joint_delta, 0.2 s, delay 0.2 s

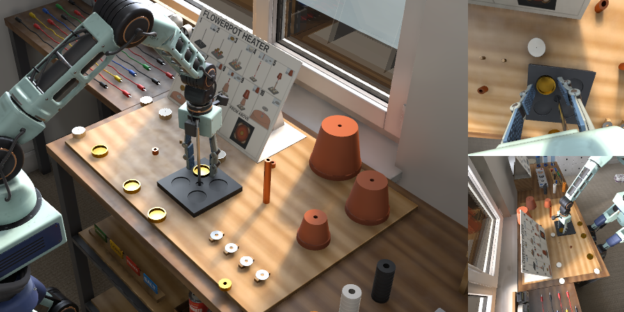R joints 13 52 18 93 -23 39 -1, 565 -6 53, 0 0 -100, 30 -95 0, 57. Torso joints 356. Base. Camera -378 -1082 1217, 55 56 -62, 71 -70 0

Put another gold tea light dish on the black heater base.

R517429523509527562480500
